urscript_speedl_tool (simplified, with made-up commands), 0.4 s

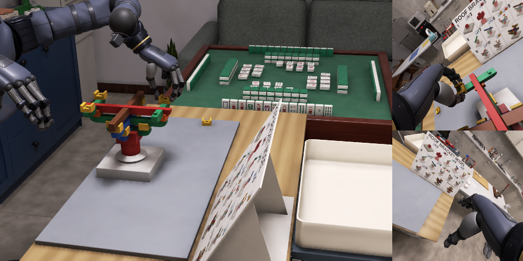R -346 414 1000, 0 100 0, 96 0 -28, 96, tips 15 -12 123, 21 106 124, 4 106 125, -13 107 122, -28 104 102. L -94 529 1411, 3 100 -3, -97 4 24, 27, tips 15 -25 125, 24 -67 126, 7 -67 126, -10 -43 56, -22 -42 51. Camera 743, -1 41 91, 100 2 0

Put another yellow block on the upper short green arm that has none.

right: speedl(in_tool([0.000, 0.000, 0.000, 0.00, 0.00, 0.00]), a=5)
right: rq_move(0)
right: set_thumb([0.000, 0.000, 0.000])
right: set_index([0.000, 0.000, 0.000])
right: set_middle([0.000, 0.000, 0.000])
right: set_ring([0.000, 0.000, 0.000])
right: set_little([0.000, 0.000, 0.000])
left: speedl(in_tool([-0.024, -0.004, -0.048, 0.00, 0.00, -0.01]), a=5)
left: rq_move(138)
left: set_thumb([0.000, 0.022, 0.001])
left: set_index([0.000, -0.024, 0.001])
left: set_middle([0.000, -0.023, 0.000])
left: set_ring([0.000, 0.006, 0.006])
left: set_little([-0.001, 0.004, 0.008])
